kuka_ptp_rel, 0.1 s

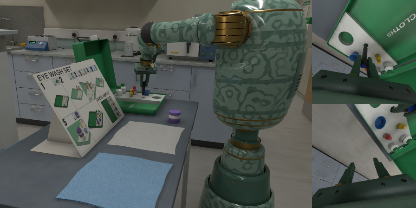R joints 102 24 -109 64 -113 78 -152, 654 -199 1005, 29 -4 -96, 14 99 0, 55. L joints 92 0 -108 59 107 -67 41, 583 -47 924, 23 -18 -96, 64 77 0, 18. Torso joints 357. Base. Camera -215 1111 1249, 50 -81 -30, -85 -53 3

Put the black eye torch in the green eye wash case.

L: PTP_REL {A1 -0.10, A2 0.24, A3 -0.12, A4 0.38, A5 -0.28, A6 0.22, A7 0.16}
L: GRIP(12.6)
